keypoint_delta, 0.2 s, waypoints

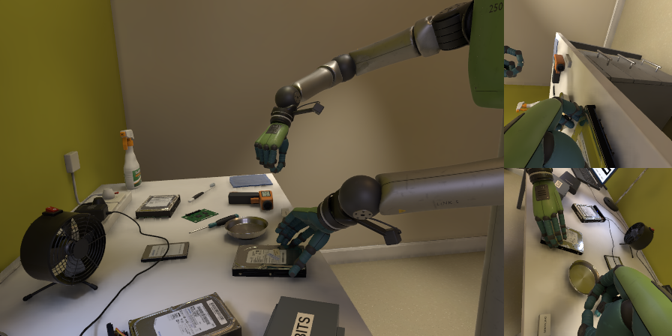R 58 243 920, 0 100 0, -54 1 -84, 0, tips 17 37 106, 19 52 108, 7 44 68, -10 41 61, -21 40 55. L 69 355 658, -61 79 1, -2 0 -100, 96, tips 13 10 124, 20 -105 124, 3 -105 125, -12 -98 122, -28 -98 105. Camera 373, -1 24 97, 100 4 0

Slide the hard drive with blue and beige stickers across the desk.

R500500500t501503499i500498498m500500501r500500500l500500500 L523504510500501515502499492t506453502i501529505m500514501r500500500l500500500
